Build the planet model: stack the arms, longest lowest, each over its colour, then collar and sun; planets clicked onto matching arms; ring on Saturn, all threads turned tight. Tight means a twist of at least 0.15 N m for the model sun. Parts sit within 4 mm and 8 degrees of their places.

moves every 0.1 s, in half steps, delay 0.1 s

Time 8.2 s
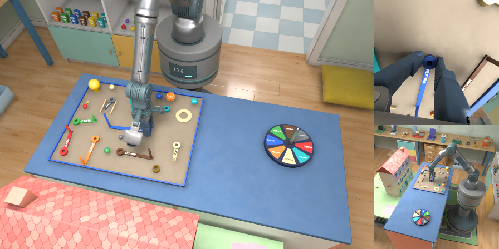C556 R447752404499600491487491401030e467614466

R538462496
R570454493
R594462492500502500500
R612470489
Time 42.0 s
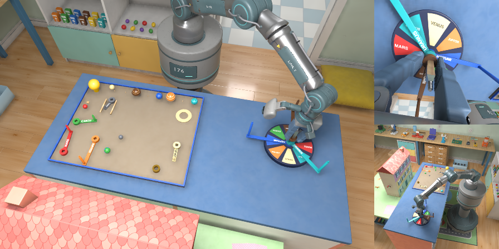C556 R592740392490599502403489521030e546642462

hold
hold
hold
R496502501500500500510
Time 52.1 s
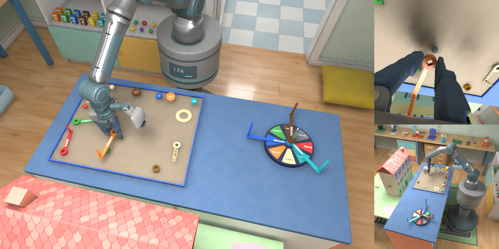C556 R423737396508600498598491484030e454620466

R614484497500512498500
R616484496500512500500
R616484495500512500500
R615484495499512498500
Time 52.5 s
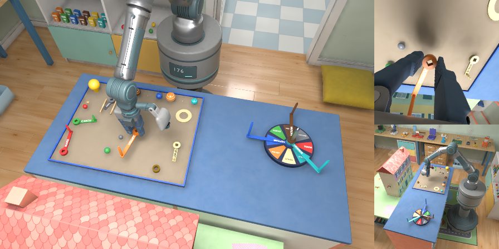C556 R447734395508600498596491475030e466612468

R614486497499514498500
R614486496499514498500
R616484497500512500500
R614484496499512498500
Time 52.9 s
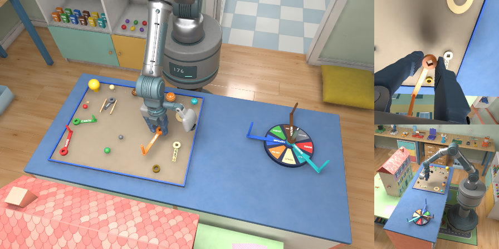C556 R471731393508600497594491466030e478608469

R615484496499512498500
R614486496501512497500
R615484495500512500500
R614484495500514500500
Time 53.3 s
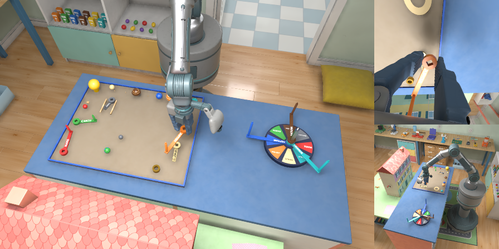C556 R494728392508600496590491458030e490606470

R614484497499514498500
R613484497499512498500
R614484496499512498500
R614484495500512500500
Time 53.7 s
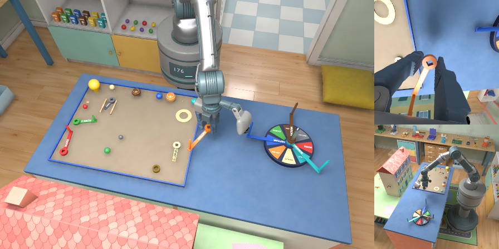C556 R518724391508600495586491449030e501606471

R613486498500512500500
R613486498499512498500
R613486496499514498500
R614484495499514498500
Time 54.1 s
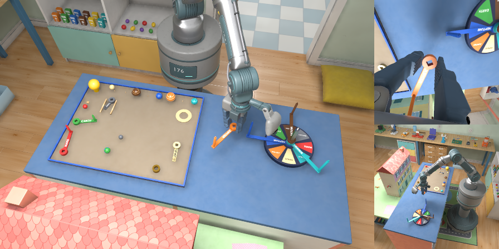C556 R542721390507600495581492442030e512608471

R614484496499512498500
R612484497499512498500
R612484497499512498500
R613484496499512499500
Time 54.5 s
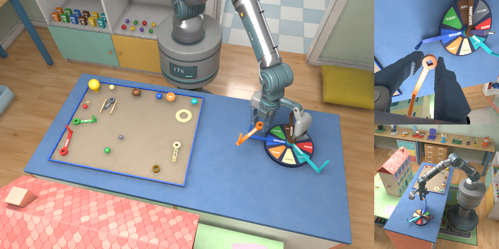C556 R565718389506600494575491434030e524613470

R613484497500512497500
R605488497501512499500
R593494498499512499500
R569504498499508499500
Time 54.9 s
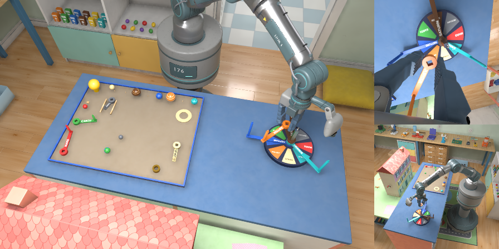C556 R588714388506600494568491427030e535623468

R545510500498504499500
R520510498
hold
hold
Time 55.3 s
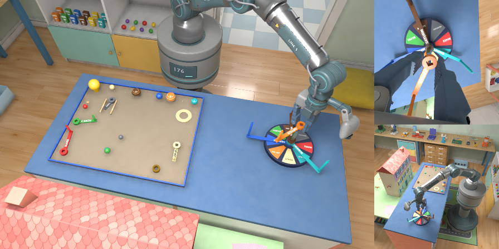C556 R599716387506600493565491425030e542630467

hold
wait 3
R497500503
R496500505
hold
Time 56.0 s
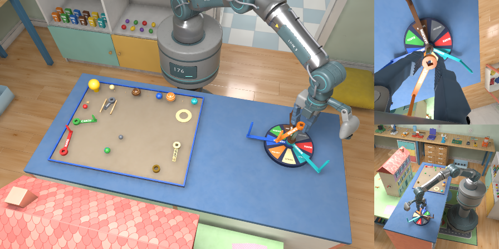C556 R599716387506600493565491425030e541630467

hold
hold
R496510505498500499500
R495520509
R496524507498498499500
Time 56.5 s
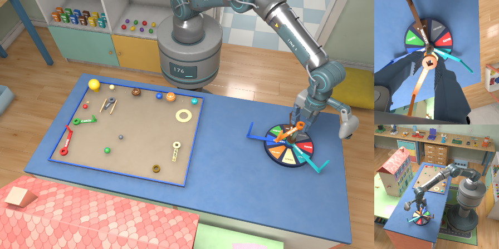C556 R599716387506600493565490425030e541629467

R499524504
R499524502
R497524503
R497524503
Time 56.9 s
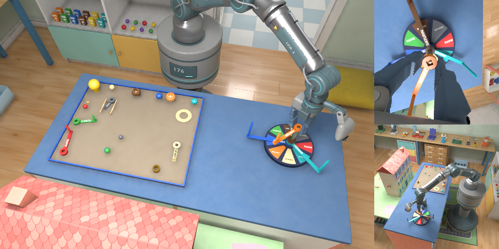C556 R599722388507599492566489426030e541629467

R497528503
R497542503
R497554503500500500500
R497558503
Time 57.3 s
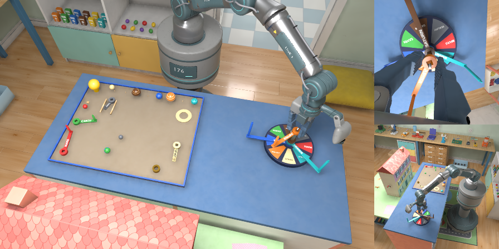C556 R599728388507599492566489426030e542631466

R497556503
R497544503
R497528503
hold
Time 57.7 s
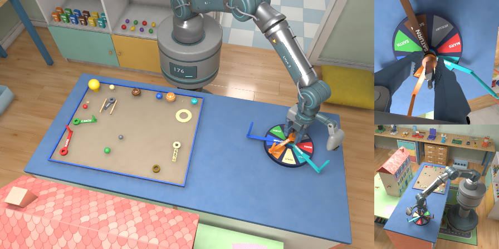C556 R599738388507599492566489426030e543636464

R497504503
hold
hold
R499500502
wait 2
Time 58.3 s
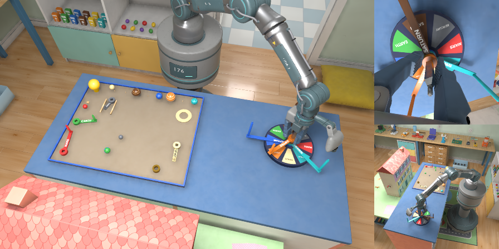C556 R599740388507599492566489426030e544636464

hold
R499500502500500500510
hold
hold
hold
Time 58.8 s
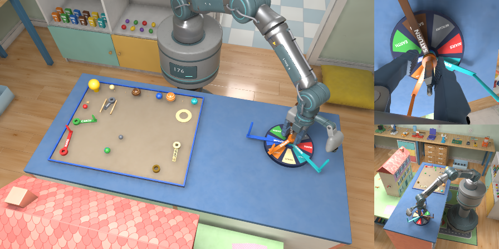C556 R599740388507599492566489425041e544637463

hold
R499496502
R500494500
hold
hold
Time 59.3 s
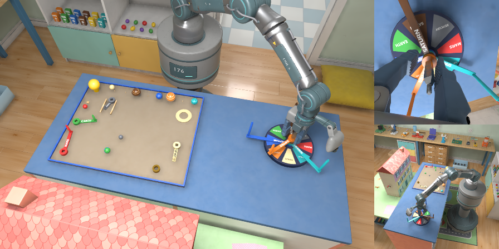C556 R599739388507599492566489425041e544637463

hold
R499476502
R499450502
R499418502
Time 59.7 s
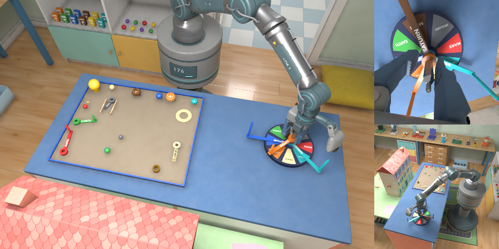C556 R599738388507599492566489425041e544636464

R495408503500504500500
R483402501500518500500
R467414499500532500500
R451442498500546500500
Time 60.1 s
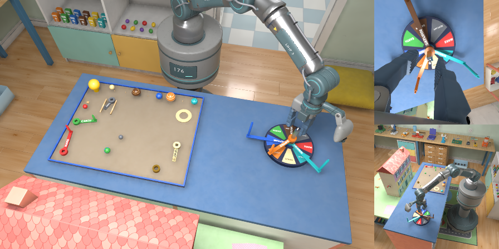C556 R598720388507599492562489422041e541628467

R443470498500556500500
R442492498500558500500
R442502498499558502500
R442510498499558502500
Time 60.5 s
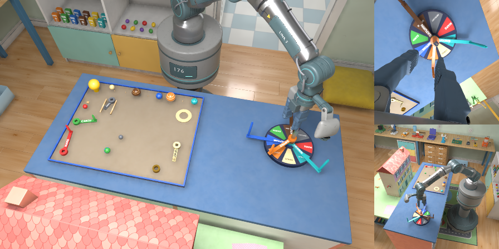C556 R588712387504599490530489405041e535621470

R443510498500558502500
R442510498500558500500
R446510498500556500497
R454508500500546502500
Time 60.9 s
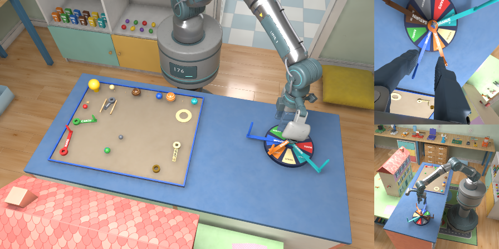C556 R576714386499599489489489401041e531618470

R465508500500534502500
R479504500501520502500
hold
hold
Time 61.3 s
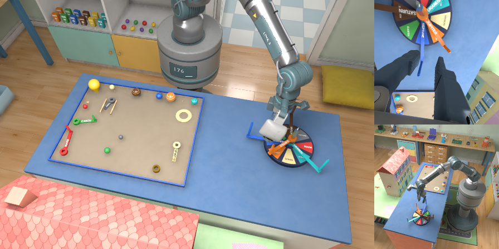C556 R568715385496599490463489408038e528617469

hold
hold
hold
B500496500
B500486500
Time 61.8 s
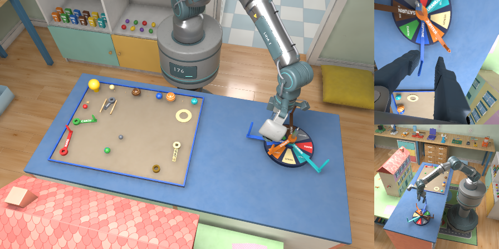C556 R569715385496599490463489408038e528617469

B500470500
R494498502499500498500 B500456500
B500445500
B500440500
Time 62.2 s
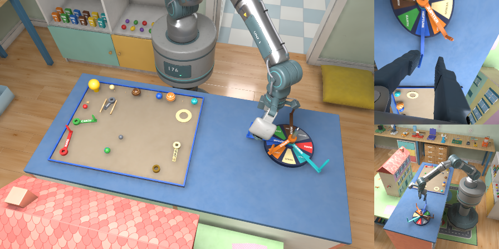C556 R558715387496599490463489408038e518617472

B500439500
B500444500
B500454500
R502502504 B500467500
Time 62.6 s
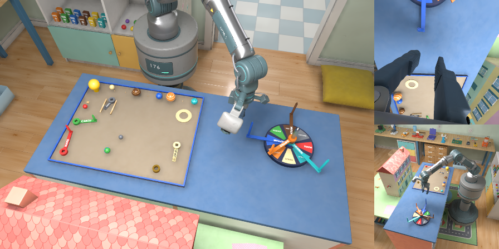C556 R534715393496599490463489408038e494617477

R502502504 B500483500
hold
hold
hold
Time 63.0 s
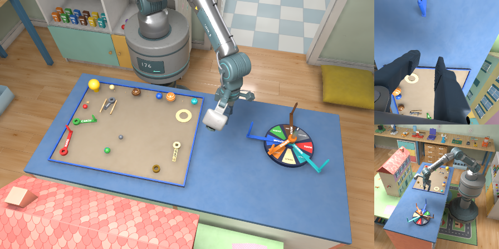C556 R526715395497599490463489408038e486616479

hold
R472504501500504500500
R445510497500510500500
R415514495500516500500
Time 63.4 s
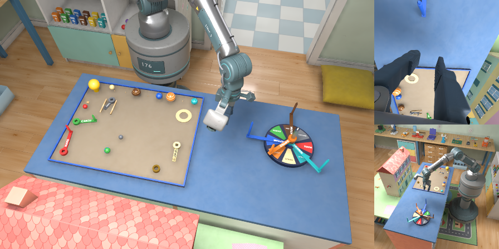C556 R525715395496599490463489408038e485616479

R403518494500518500500
R393518495500520500500
R390520494500520500500
R388520494500520500500
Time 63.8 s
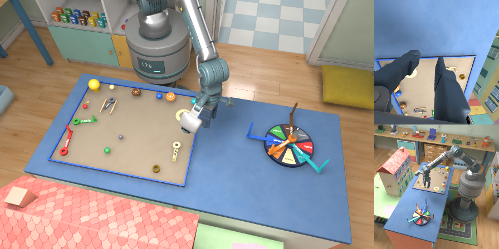C556 R503719393495599491450490414038e474612478

R387520494500522500500
R386520493500522500500
R388520494500520503500
R387520494500520503500
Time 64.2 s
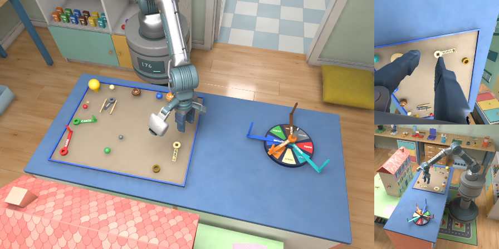C556 R483723391495600492439490422038e466611476

R388520494500520500500
R387520494500522500500
R388520493499522501500
R389520493499520501500
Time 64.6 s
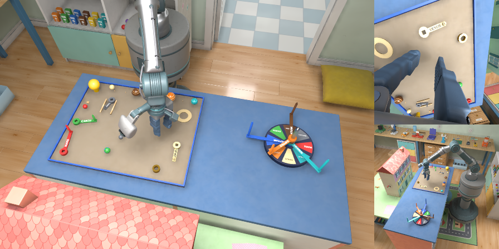C556 R460727390494600493428490431038e456612474

R387520494500520500500
R388520493502520501500
R389520493500522503500
R391522494499520502500
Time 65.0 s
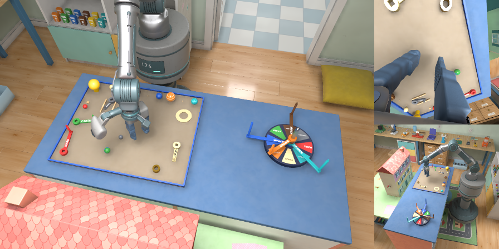C556 R436731388493600494419491443038e445615471

R389520493499520502500
R388522494500520500500
R388520493500522500500
R390520494499522502500
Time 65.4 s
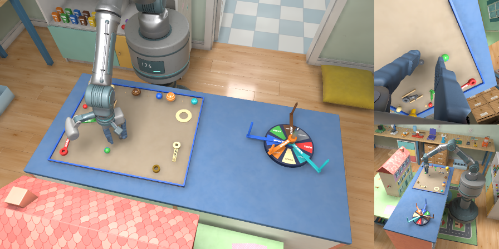C556 R414735386492600496411491455038e434620468

R390520492499520502500
R390520492499520502500
R388520493499520502500
R389520493499522502500
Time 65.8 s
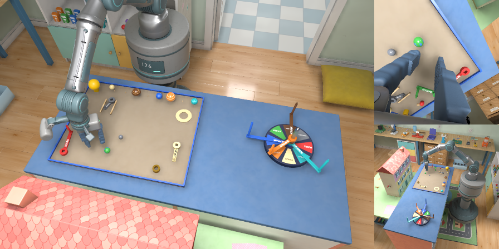C556 R391739384491600497405491469038e422628465

R392520494499520502500
R399520494500518500500
R409518495500518500500
R430514495500514502500
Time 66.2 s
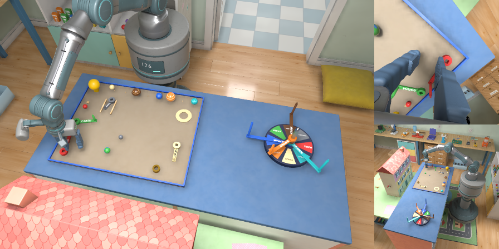C556 R368743383491600499402491483038e410640463

R452510498498508502500
R476504500498504502500
hold
hold
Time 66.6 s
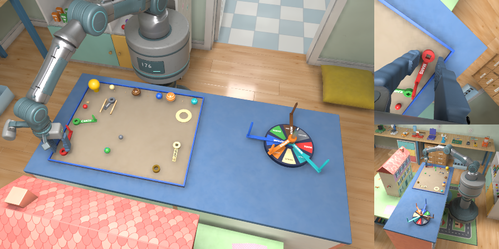C556 R357745382491600499401491490038e404648462

hold
hold
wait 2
R504500500
hold
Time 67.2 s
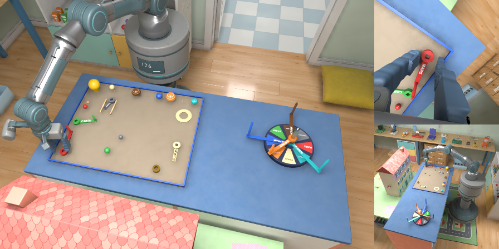C556 R357745382491600499401491490038e404648462

R504500500
hold
hold
R504516500
R506532500
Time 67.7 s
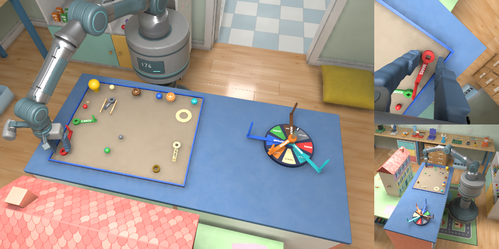C556 R357745382491600499401490490038e404648462

R508538501
R506530502
R504516502
R502506502
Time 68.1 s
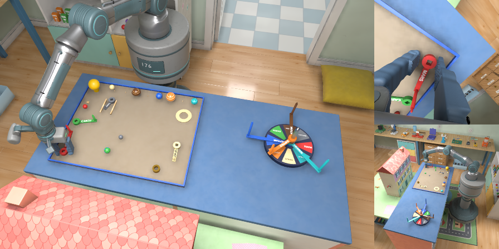C556 R359752382491600499401491490038e404651461

hold
R500500502500500500486
hold
hold
R502500500
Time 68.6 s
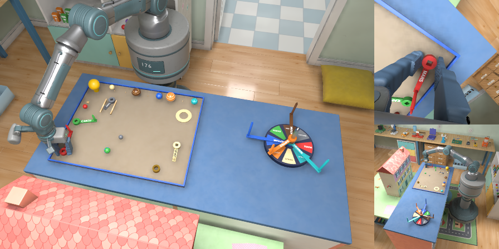C556 R358752382491600499401491490031e404651461

hold
hold
R502500502500500500490
hold
hold
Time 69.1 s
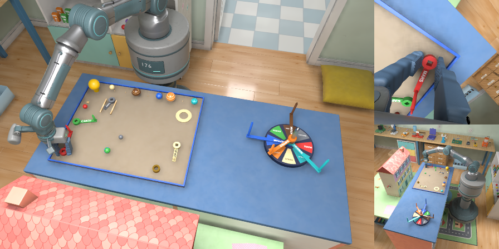C556 R359752382491600499401491490030e404651461

R508480503500490500500
R518458503500476500500
R530442505500460500500
R537446508500450500500
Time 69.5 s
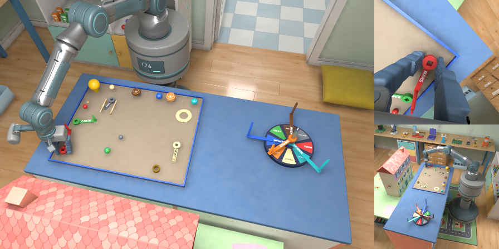C556 R360748382491600498402491483030e405647462

R539448507500444500500
R542450506500442500500
R544454505501440498500
R545456506501440498500
